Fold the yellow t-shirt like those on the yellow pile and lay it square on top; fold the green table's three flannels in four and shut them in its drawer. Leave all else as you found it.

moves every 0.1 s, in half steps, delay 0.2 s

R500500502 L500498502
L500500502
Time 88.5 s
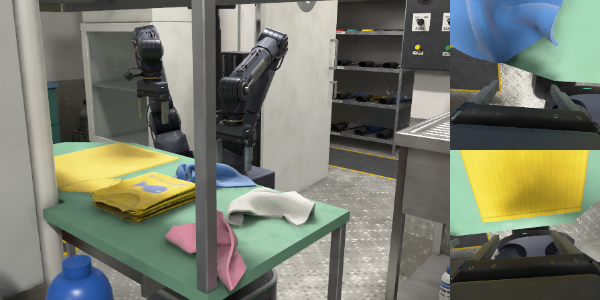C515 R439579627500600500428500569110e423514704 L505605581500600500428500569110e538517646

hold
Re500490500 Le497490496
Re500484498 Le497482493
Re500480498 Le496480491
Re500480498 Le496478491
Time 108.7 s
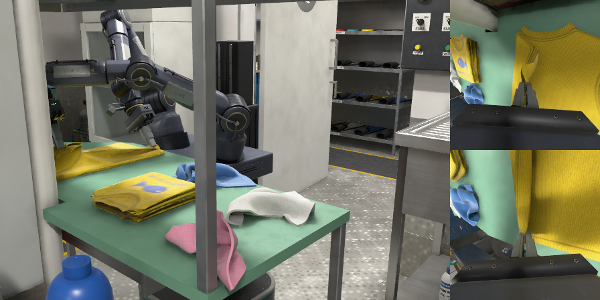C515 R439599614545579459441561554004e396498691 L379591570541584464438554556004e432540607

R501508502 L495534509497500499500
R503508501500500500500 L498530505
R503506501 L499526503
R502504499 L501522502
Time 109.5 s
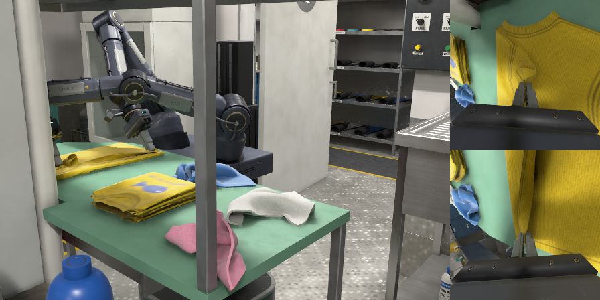C515 R439602614548577457443564552004e392501690 L376602572543582462439557555004e428548609

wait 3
R504500498 L506500498
hold
R504500498
hold
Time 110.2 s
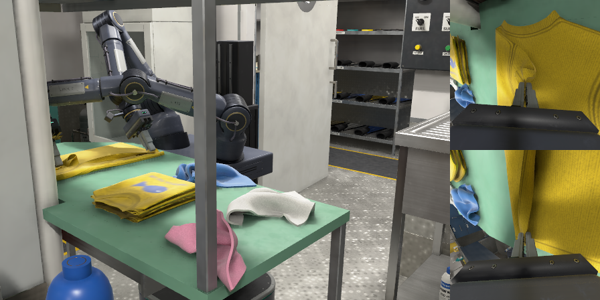C515 R439602614548577457443564552004e392501690 L377602572543582462439557555004e428548609

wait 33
R506494498500500500520 L507496497500500500520
R508490494 L510492493
R510490493 L510490493
R508490494 L508490494
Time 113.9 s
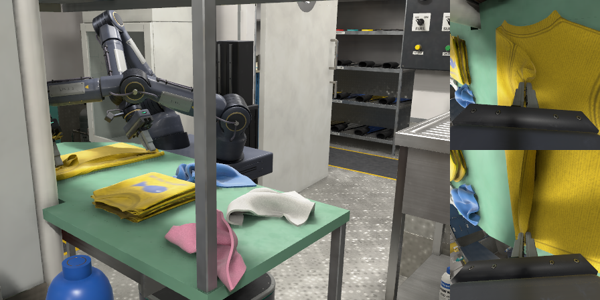C515 R439602614548577457443564552004e392501690 L377602572543582462439557555004e429547608

hold
L503496501
R495498509 L493498509
R487498516 L487496516
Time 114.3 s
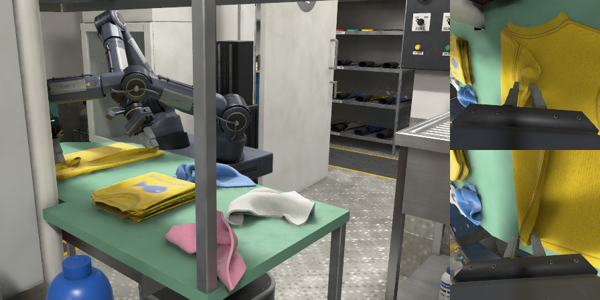C515 R440600612548577457443564552024e393500690 L378601570543582462439557555024e430545608

R490498513 L492498512
hold
hold
hold
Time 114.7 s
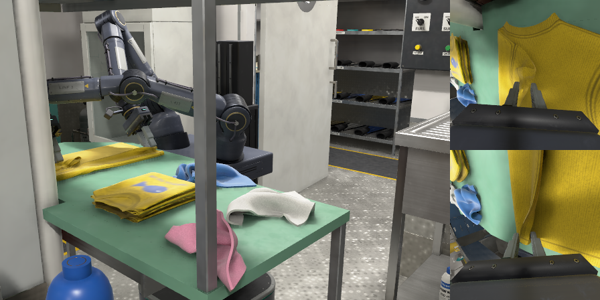C515 R438600615548577457443564552024e393500693 L376600573543582462439557555024e428548609

L503498501
R499500503501500502500 L500498504503500503500
R494500507504500505500 L497500508504500505500
R491502510507500510500 L493500509506500508500
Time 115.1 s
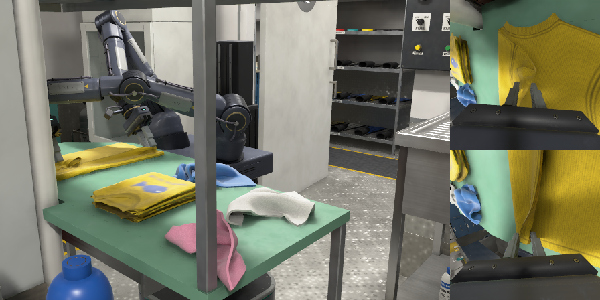C515 R438600615548577458443564552024e393500692 L376600573542582462439557555024e428548609

R490502513509500511500 L490500513509500511500
R487502514510500513500 L489502516510500513500
R483502516513500516500 L486504519512500512500
R482504519513500516500 L483502521513500514500
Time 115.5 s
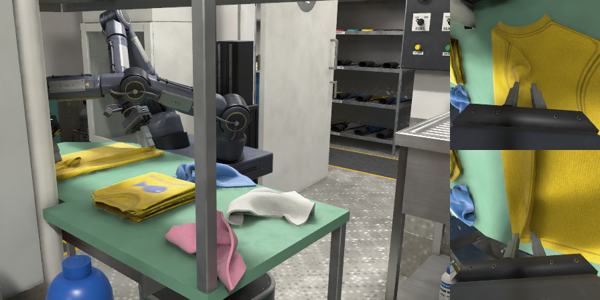C515 R435601618541583463438555556024e399497694 L373601576536588468435548559024e429545608

R479504522513500516500 L481500521513500516500
R478502525513500516500 L481500521511500515500
R478500525513500516500 L479500522513500514500
R475496524513500516500 L480498524513500514500
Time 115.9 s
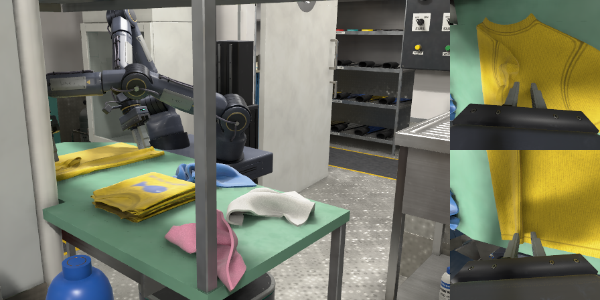C515 R430601622531591472433542561024e404494695 L369602580526594476431535563024e431543607

R475490524513500516500 L482492523513500516500
R479478522513500516500 L487480525513500514500
R483468521513500514500 L492470527513500514500
R484466518512500512500 L498464525510500513500
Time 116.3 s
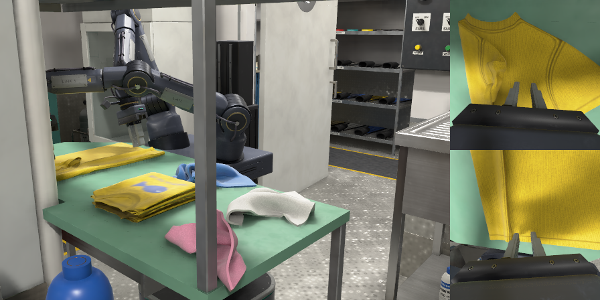C515 R425599627520596481429527565024e408493699 L364600585516598486428522565024e433540605

R487470514512500512500 L500464520509500511500
R490476511508500509500 L501470517508500509500
R494482507505500507500 L503480512507500506500e512488488
R498490505 L502488506e507498491
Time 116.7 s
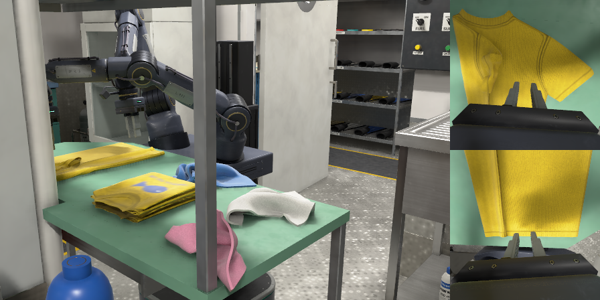C515 R422593630512599488427517566024e409493702 L364593590508599492426511567024e436534604

hold
hold
hold
R501500502503504501500 L508498499
R496498502503508501503 L517496495501500502500
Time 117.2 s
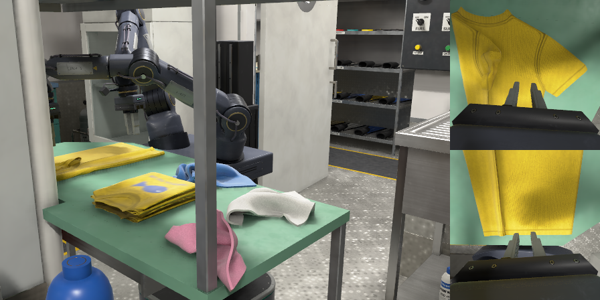C515 R421591631510599490427514566024e410493704 L364591591507600495426509567024e438532603

R493498503503512501500 L524494490
R491498504503514501500 L528494490
R489496505503516503500 L532494488501500502500
R487496506503520503500 L537492484
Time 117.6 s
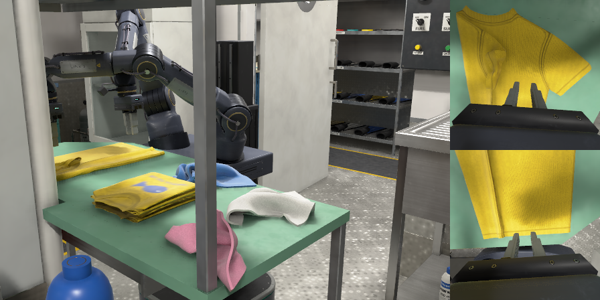C515 R419591632509599491431513572025e410492704 L367591589506600495426508567024e441529601

R483496507503524503500 L543490484501500502500
R482496508506526504504 L547490482503500503500
R479494507506528504500 L551488478
R479494507506530504500 L555488476503500501500
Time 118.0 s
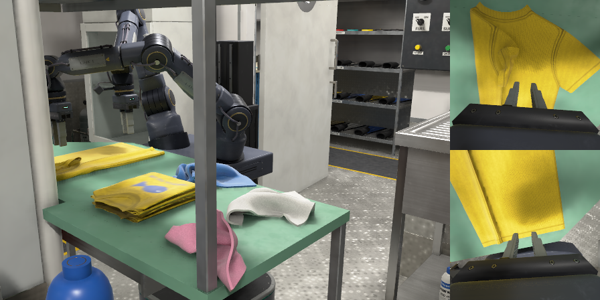C515 R415591633506600494446508584031e410492704 L376589585504600496426506567024e451520595

R478494509506532504500 L558488477502500504500
R478496509508532503504 L558488477502500504500
R477496503506532504500 L557488475
R474496496506532504500 L557488475503500501500
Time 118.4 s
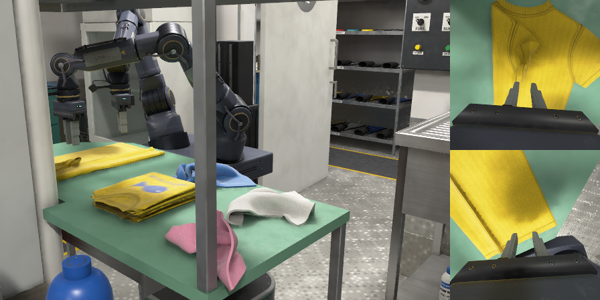C515 R411590635503600497464504593035e410492705 L387587580502600497426503567024e461514592

R476498474503532503500 L556490478503500503500
R473500453503532501504 L557490480
R471502438500532500500 L558490484501500502500
R469502433500534500500 L561492489501500502503
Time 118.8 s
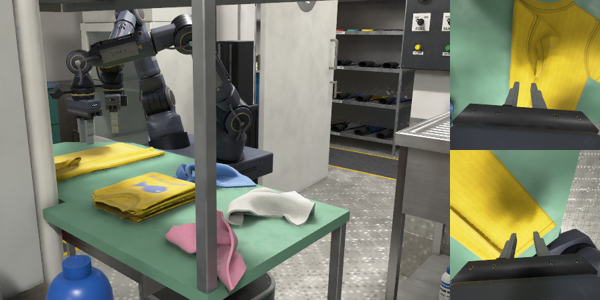C515 R405589631500600501488500599039e410492700 L399585575500600499426501567024e472508589

R470502435498532501500 L563494499
R470502435498532501505 L563496505
R472500436500532500500 L561496506
R472500434500532500500 L563496505502500499503
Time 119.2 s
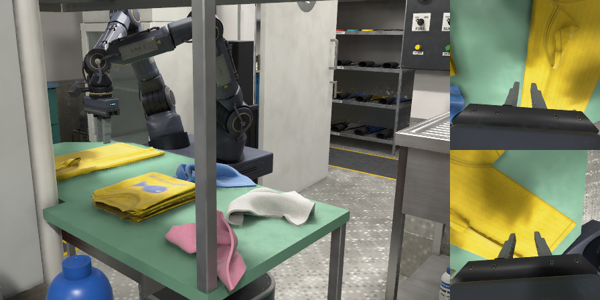C515 R397590614501600501516499599044e408495683 L414584573499600499426500567025e488502590

R475502432498532501500 L562496508
R479504426499532503500 L562498508
R490506415498528501500 L564498507499500498500
R499508407498526501500 L564496507
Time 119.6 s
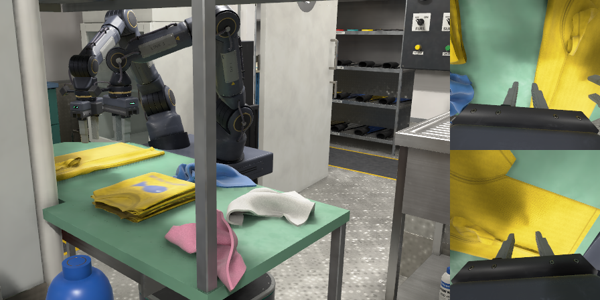C515 R391591599501600501540499591044e407500668 L427584574499600500426499567028e499498593

R505508404498524501500 L562496508500500500503
R506506408498522501500 L560498509
R506506413500522500500 L558498508
R505508420500520500500 L553496508
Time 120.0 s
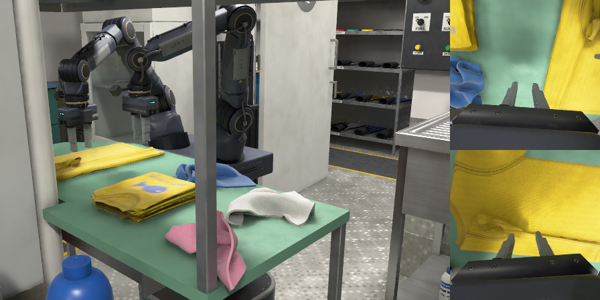C515 R391592581501600501555499584044e408507655 L440583575499600500426499567031e508496597

R504510433498518501500 L546496506
R503514451498516501500 L539498505
R501520467498510501500 L535498505
R500528480 L531498506
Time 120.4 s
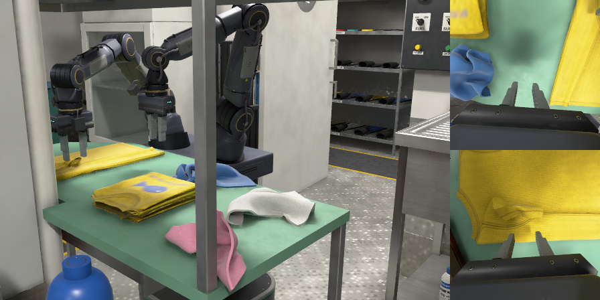C515 R392595563501600501568499573044e411522637 L452583576499600500426499567031e519494604

R499528492 L522498506
R499524498 L518498505
R501514502 L511498504
R502504504
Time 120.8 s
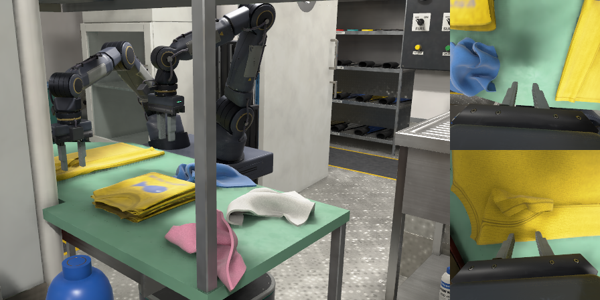C515 R392600560500600500569499572044e411526634 L457583577499600500426499567031e523494607

hold
R499498503
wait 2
R497498503 L499498503
L498498505
L498498505
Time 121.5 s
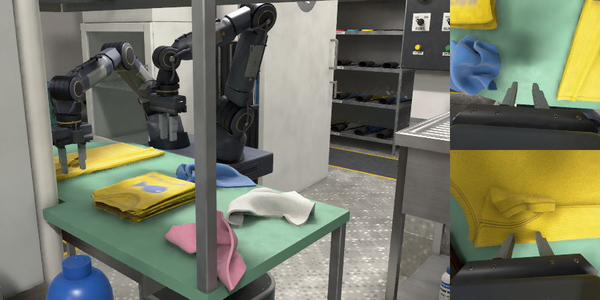C515 R392602560500600500569499573044e411526634 L458583577499600500426499567031e524494607

R500498504
hold
hold
R496500506
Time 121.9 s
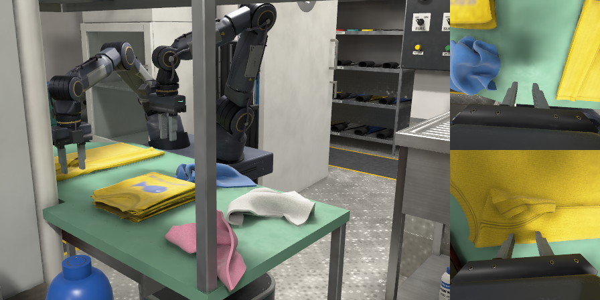C515 R391602560500600500569500572044e410526634 L457583577499600500426499567031e523494607

R490502513
R486502519500502500500
R483502522
R479502527498502501500
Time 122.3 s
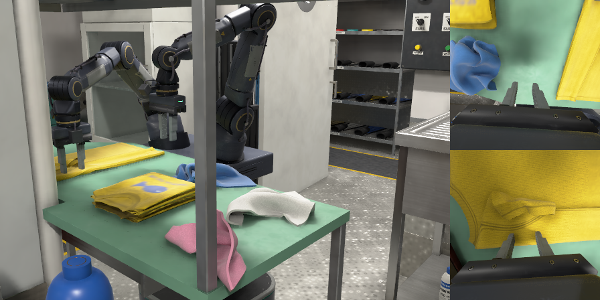C515 R390602562500600500569499572044e410525635 L457583577499600500426499567031e523494607

R474502531498504501500
R473500533500506500500
R474500535
R472500536500504500500
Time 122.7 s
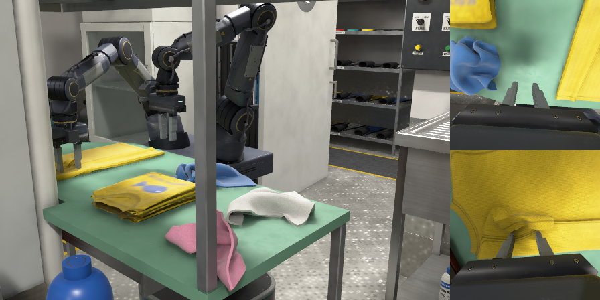C515 R385603567500600500571500571044e407521639 L457583577499600500426499567031e523494607

R473498538500504500500
R475498537500504500500
R473498538500504500500
R474500535500504500500
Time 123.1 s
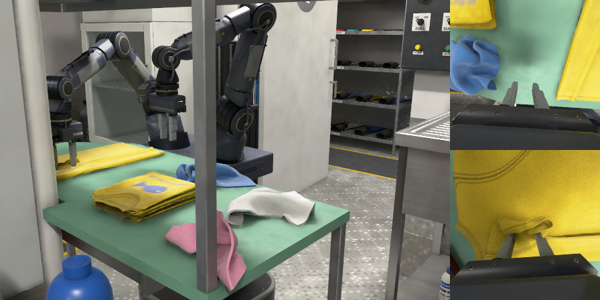C515 R379603575500600500573500568044e404517645 L457583577499600500426499567031e523494607

R476498534500504500500
R477494532
R480490528500498500500
R483486522500494500500
